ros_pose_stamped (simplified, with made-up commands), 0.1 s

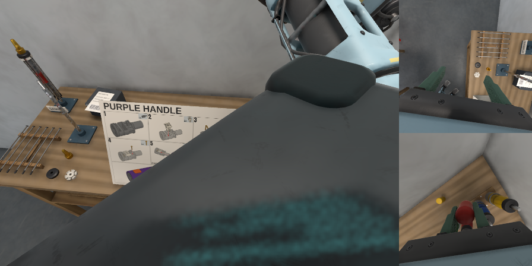R 215 -725 269, 8 -20 -98, -92 -38 1, 34. L 602 263 324, 17 12 -98, 56 -83 -1, 90. Base. Head -40 54. Camera 90 -47 657, 45 -38 -81, -64 -77 0
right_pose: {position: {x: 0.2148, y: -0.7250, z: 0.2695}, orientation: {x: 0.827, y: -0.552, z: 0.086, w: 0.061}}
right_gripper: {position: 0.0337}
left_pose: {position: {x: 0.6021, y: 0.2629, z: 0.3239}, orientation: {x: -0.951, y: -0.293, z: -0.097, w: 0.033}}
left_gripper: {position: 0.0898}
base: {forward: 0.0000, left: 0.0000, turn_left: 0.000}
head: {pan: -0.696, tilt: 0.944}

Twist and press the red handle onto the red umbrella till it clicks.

right_pose: {position: {x: 0.2021, y: -0.6885, z: 0.3040}, orientation: {x: 0.856, y: -0.506, z: 0.088, w: 0.056}}
right_gripper: {position: 0.0002}
left_pose: {position: {x: 0.6021, y: 0.2631, z: 0.3240}, orientation: {x: -0.951, y: -0.292, z: -0.098, w: 0.033}}
base: {forward: 0.0001, left: 0.0000, turn_left: 0.000}
